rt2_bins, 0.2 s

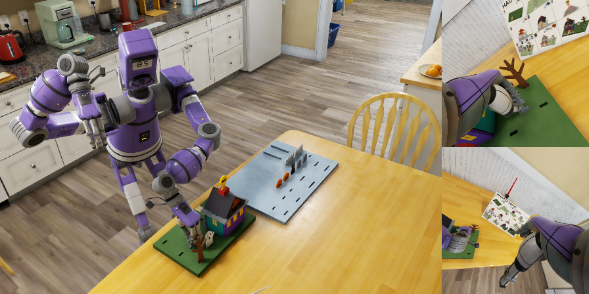R 418 -275 497, 0 0 -100, 99 -15 0, 96, tips 15 -12 123, 21 106 124, 4 106 125, -13 107 122. L 598 -93 69, 9 1 -100, -94 -32 -9, 1, tips 14 -39 124, 23 -55 125, 6 -56 125, -11 -43 55. Base. Camera 1500 -505 1111, -71 44 -55, 56 83 -5

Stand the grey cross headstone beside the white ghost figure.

0 128 128 128 128 128 128 0 128 128 128 128 128 128 128 128 128 128 128 128 128 128 129 128 128 128 255 127 136 131 128 124 130 128 125 130 128 128 128 128 128 128
